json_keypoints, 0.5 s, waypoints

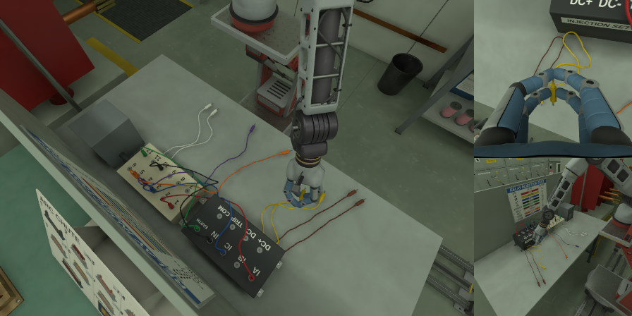R 582 513 169, 24 28 -93, 24 -94 -23, 0, tips 18 -2 145, 18 7 146, -18 10 145, -18 -10 145. Base. Camera 862 500 830, -36 -28 -89, -64 77 1
{"arm": {"points": [553.7, 479.1, 280.0, 579.8, 522.8, 170.9, 584.5, 503.9, 166.3], "thumb": [18.0, -2.5, 145.3], "index": [18.4, 6.7, 145.6], "middle": [-18.4, 10.3, 144.6], "ring": [-18.4, -10.2, 144.6]}, "base": [0.0, 0.0, 0.000]}

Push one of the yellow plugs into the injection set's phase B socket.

{"arm": {"points": [599.5, 441.6, 298.1, 653.5, 506.9, 212.5, 661.3, 489.5, 206.5], "thumb": [18.1, 30.1, 120.5], "index": [18.4, -37.8, 108.3], "middle": [-18.4, -32.5, 112.5], "ring": [-18.4, 32.3, 113.0]}, "base": [0.1, 0.0, 0.000]}
